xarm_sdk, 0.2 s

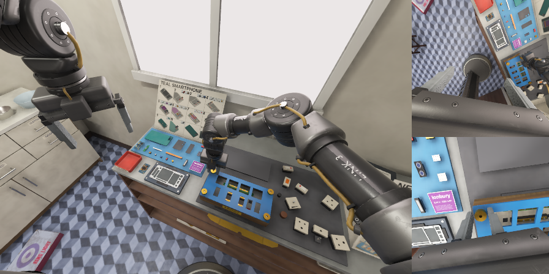R 544 -5 873, 0 0 -100, -24 -97 0, 31. L 380 260 1266, 0 0 -100, 48 -88 0, 110. Base. Camera 130 5 1535, 69 4 -72, 6 -100 0
right.set_servo_cartesian([544.5, -5.3, 873.1, 179.8, 0.2, -13.8])
right.set_gripper_position(242)
left.set_servo_cartesian([380.1, 259.5, 1266.4, 180.0, 0.2, 28.5])
left.set_gripper_position(850)
base.move(0.0, 0.0, 0.0)

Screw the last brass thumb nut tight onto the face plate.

right.set_servo_cartesian([544.8, -5.1, 872.9, 180.3, 0.2, 19.2])
left.set_servo_cartesian([380.1, 259.0, 1266.8, 180.0, 0.1, 28.5])
